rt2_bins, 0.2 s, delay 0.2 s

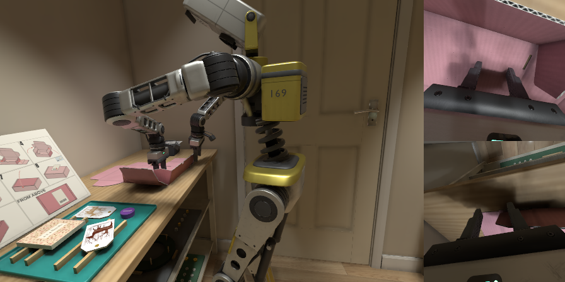R 416 -178 838, 22 -18 -96, -26 94 -24, 50. L 441 74 815, -1 0 -100, -30 95 0, 50. Base. Camera -211 703 1141, 50 -84 -20, -86 -50 -6

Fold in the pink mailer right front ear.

0 137 145 133 149 134 128 139 128 128 128 128 128 128 139 128 128 128
